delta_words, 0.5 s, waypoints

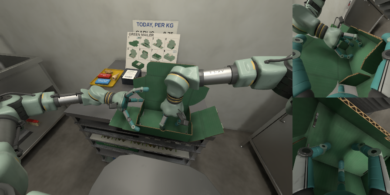R 107 435 313, -1 100 0, -98 -1 21, 60, tips 0 -38 146, 31 21 146, -34 20 147. L -2 351 336, 97 9 -22, -23 50 -84, 142, tips 0 102 133, 82 -47 138, -89 -52 133. Base. Head 11 41. Camera 1303, 0 66 75, 100 0 0

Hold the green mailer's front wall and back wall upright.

R right 3 down 12 near 1 cw 1 tipright 1 open 1t500499501i500503501m501496500 L left 2 down 2 away 1 tipaway 0t500489507i491505504m512507507 B500500500
